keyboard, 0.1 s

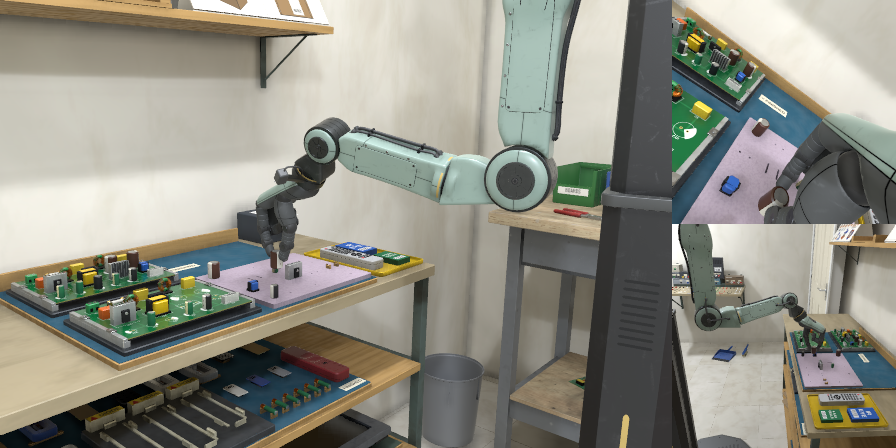R -114 320 1240, -2 100 4, -67 -4 74, 10, tips 19 35 148, 21 74 150, 8 54 76, -13 52 67. Base. Camera 418, 0 21 98, 100 -1 0

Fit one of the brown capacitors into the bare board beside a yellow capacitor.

> a10 s6 q7 x10
